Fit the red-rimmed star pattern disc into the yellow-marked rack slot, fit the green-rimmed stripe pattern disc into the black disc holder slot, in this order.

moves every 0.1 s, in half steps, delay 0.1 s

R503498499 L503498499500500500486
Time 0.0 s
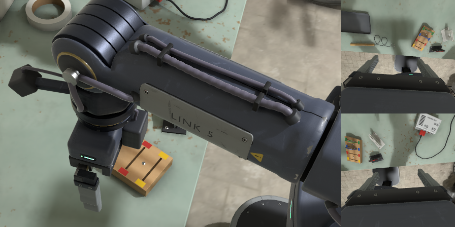C556 R530654442500600500527500596110e608588440 L492648333500600500527500596110e560586293

L507504511500504500500
L512514527500508500473
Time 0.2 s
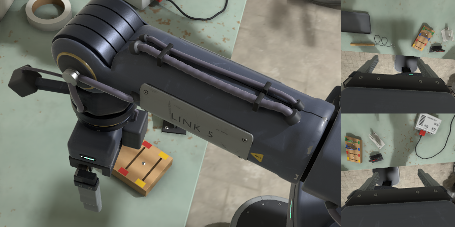C556 R530654442500600500527500596110e608588440 L493648333500600500527500596105e560586293

L524530551500520500500
L531542575500532500479
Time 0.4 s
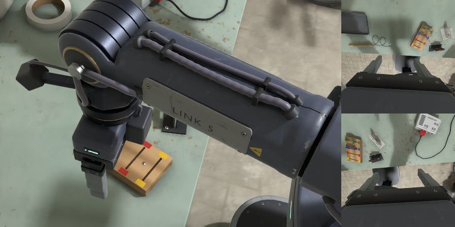C556 R530654442500600500527500596110e608588440 L494651338500600500533500594083e559586295

L538552592500542500500
L541554597500550500486
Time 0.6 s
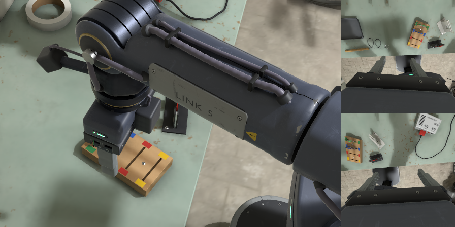C556 R530654442500600500527500596110e608588440 L499658350500600500551500586062e557587298

L543554597502556501500
L541554597502560501486
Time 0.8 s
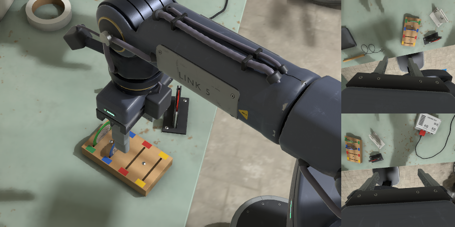C556 R530654442500600500527500596110e608588440 L502662358500600500564500577056e555588302

L542554595500562500500
L542554595500564500486
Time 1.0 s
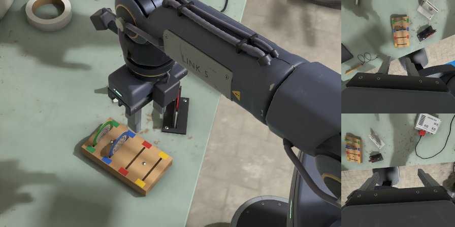C556 R530654442500600500527500596110e608588440 L506668369500600499580500560042e551589308

L540552592502562501500
L541554597502562501496
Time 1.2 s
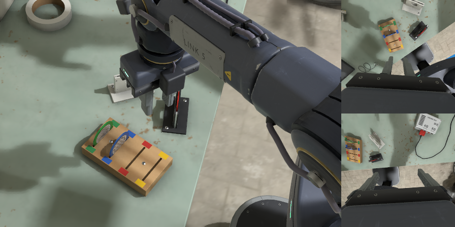C556 R530654442500600500527500596110e608588440 L510674378500600500591500541028e548592313

L540556599500560500500
L539556596500554500500
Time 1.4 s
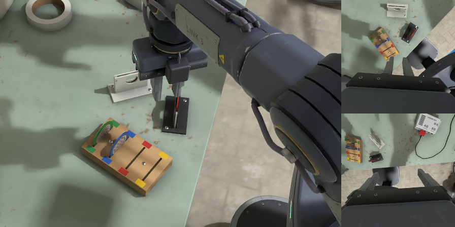C556 R530654442500600500527500596110e608588440 L514680389500600499598500520024e544595321

L536564580502546501500
L526572558502536501500
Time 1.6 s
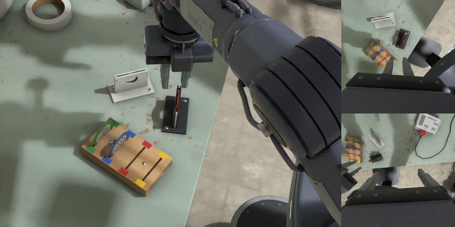C556 R530654442500600500527500596110e608588440 L518687398500600499600500503024e542599329

L516570534502524501500
L507558517502512501500
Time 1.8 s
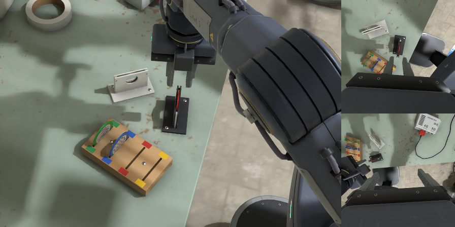C556 R530654442500600500527500596110e608588440 L520696403500600499600500491024e539603334

L503534503502504501500
hold
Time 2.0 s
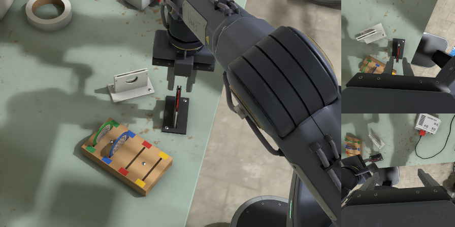C556 R530654442500600500527500596110e608588440 L520699403500600500600500490024e539605336

hold
hold
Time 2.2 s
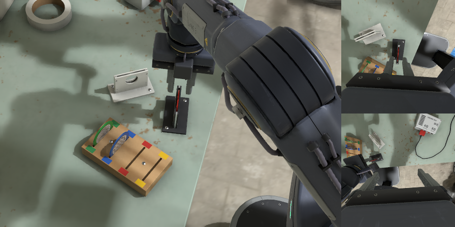C556 R530654442500600500527500596110e608588440 L520699403500600500600500491024e538605336

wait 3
L501498496
L502498494
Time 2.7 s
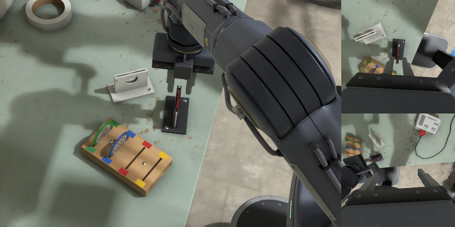C556 R530654442500600500527500596110e608588440 L520699403500600500600500491024e538605335

hold
hold
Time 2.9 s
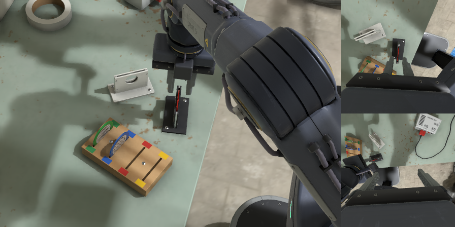C556 R530654442500600500527500596110e608588440 L520699403500600500600500491024e539604335

L501500498
L500510500
L500520500
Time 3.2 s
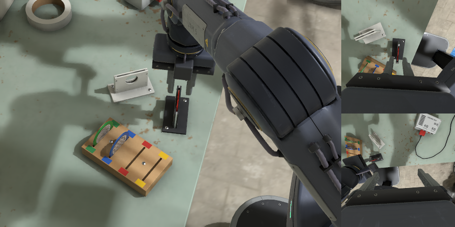C556 R530654442500600500527500596110e608588440 L520699403500600500600500491024e538605335

L500526500
L500524500
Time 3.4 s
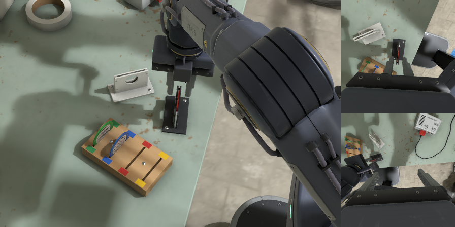C556 R530654442500600500527500596110e608588440 L520703403500600500600500491024e538606337

L503520499
L503516499
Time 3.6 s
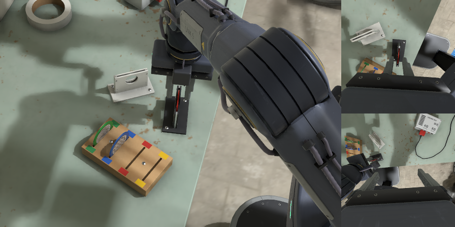C556 R530654442500600500527500596110e608588440 L520705403500600500600500491024e537607337

L501508498
hold
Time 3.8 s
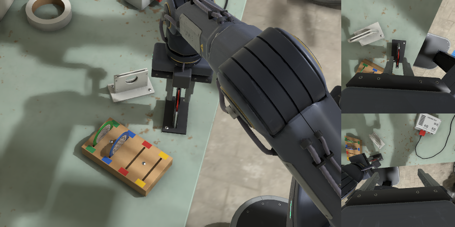C556 R530654442500600500527500596110e608588440 L520706403500600500600500491024e537607338

hold
L501498498500500500476
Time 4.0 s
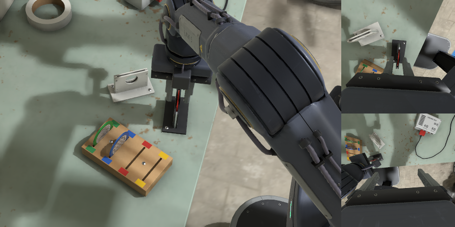C556 R530654442500600500527500596110e608588440 L520706403500600500600500491024e537607338

hold
hold
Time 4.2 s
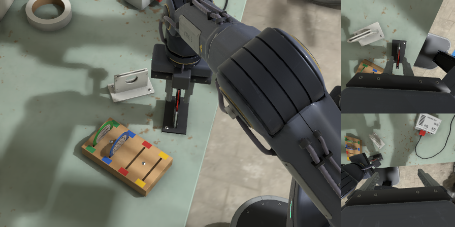C556 R530654442500600500527500596110e608588440 L520706403500600500600500491007e537607338

hold
hold
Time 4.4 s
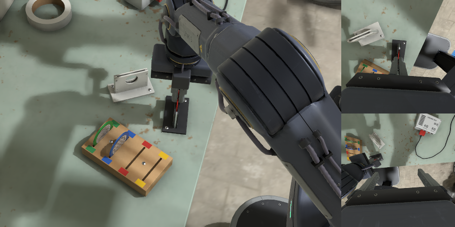C556 R530654442500600500527500596110e608588440 L520706403500600500600500491002e537607338

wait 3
L503484499
L503468499
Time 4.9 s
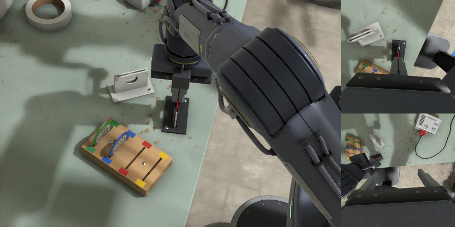C556 R530654442500600500527500596110e608588440 L520706403500600500600500491002e537607338

L503448499
L501436496
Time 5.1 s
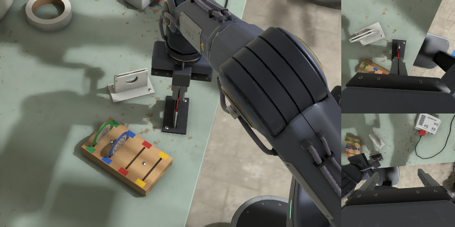C556 R530654442500600500527500596110e608588440 L520701403500600500600500491002e538605336

L499430491500504500500
L494436479500510500500
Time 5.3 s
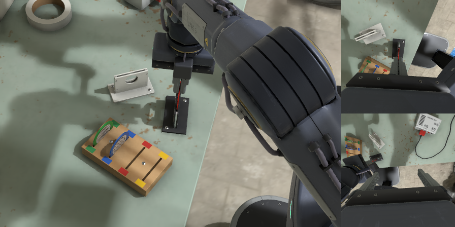C556 R530654442500600500527500596110e608588440 L520693402500600500599500490002e540603334

L485458453500518500500
L477480428500526500500
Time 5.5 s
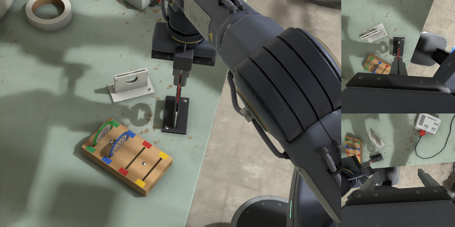C556 R530654442500600500527500596110e608588440 L519689400500600500599500486002e540600329

L473494414500532500500
L472498409500538500500
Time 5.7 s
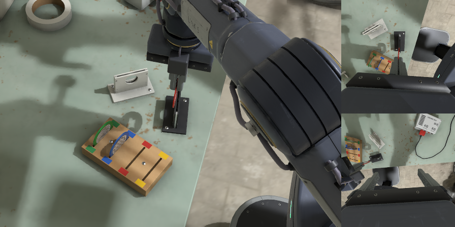C556 R530654442500600500527500596110e608588440 L516688392500600500597500476002e540598322

L472502409500540500500
L471508411500538500500
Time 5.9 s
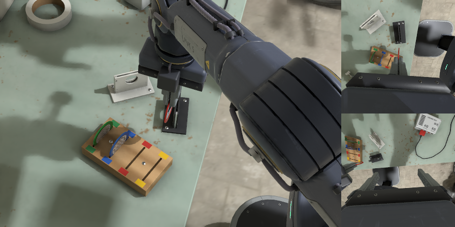C556 R530654442500600500527500596110e608588440 L513688383500600500593500462002e540597314

L476528423500532500500
L480546437498526499500
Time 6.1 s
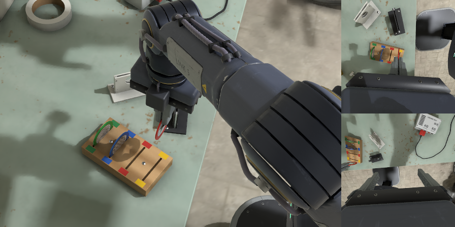C556 R530654442500600500527500596110e608588440 L510690372500600500586500448002e539597308

L489554463498516499500
L495548484
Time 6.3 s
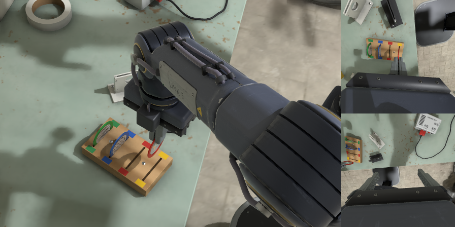C556 R530654442500600500527500596110e608588440 L508695368500600500582500443002e537599306

L501528496
hold
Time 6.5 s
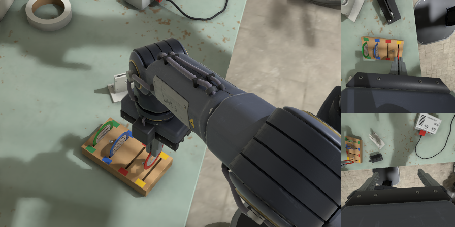C556 R530654442500600500527500596110e608588440 L508700367500600500582499442002e536600307

hold
hold
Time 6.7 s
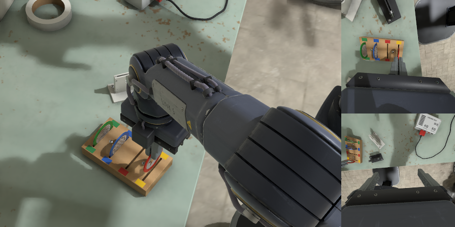C556 R530654442500600500527500596110e608588440 L508700367500600500582500442002e536600307

L501506498
L501514498502500501500
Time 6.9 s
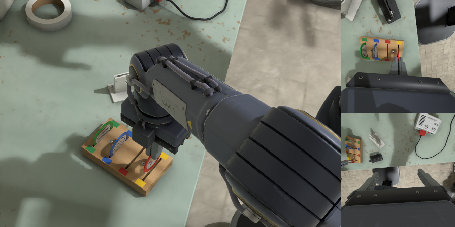C556 R530654442500600500527500596110e608588440 L508701367500600500582500442002e536600307

L501516498
L501516498
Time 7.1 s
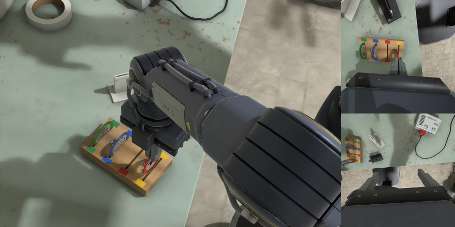C556 R530654442500600500527500596110e608588440 L508703367500600500582500442002e535601307

L502518501
L503520499
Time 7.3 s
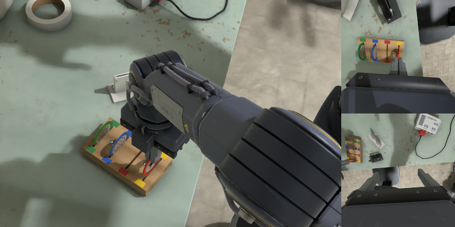C556 R530654442500600500527500596110e608588440 L508705367500600500582500442002e534601308

L501518498
L501516498
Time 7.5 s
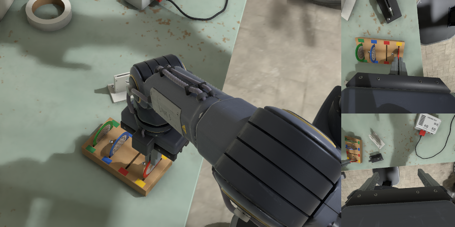C556 R530654442500600500527500596110e608588440 L508707367500600500582500442002e534602309

hold
hold
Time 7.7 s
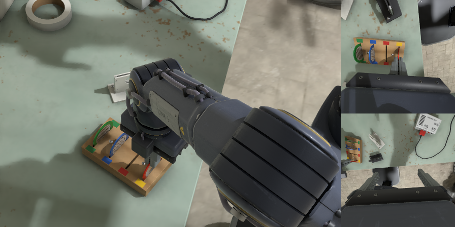C556 R530654442500600500527500596110e608588440 L508707367500600500582500442002e533602309

L502500501500500500523
hold
hold
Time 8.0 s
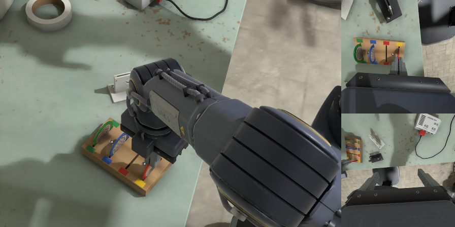C556 R530654442500600500527500596110e608588440 L508707367500600500582500442002e533602309

hold
hold
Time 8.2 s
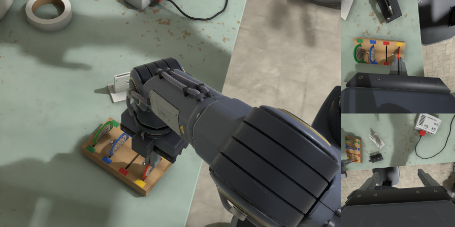C556 R530654442500600500527500596110e608588440 L508708367500600500582500442013e533603309

hold
hold
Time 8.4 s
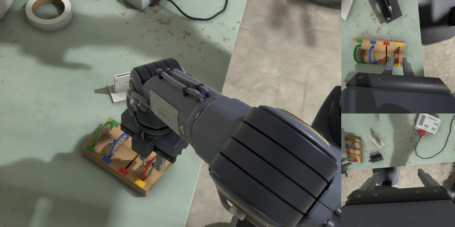C556 R530654442500600500527500596110e608588440 L508708367500600500582500442025e533603309

hold
L501482498
L501464498
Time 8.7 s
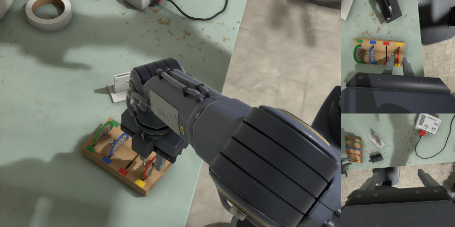C556 R530654442500600500527500596110e608588440 L508707367500600500582500442025e534602309

L494448505
L484446512
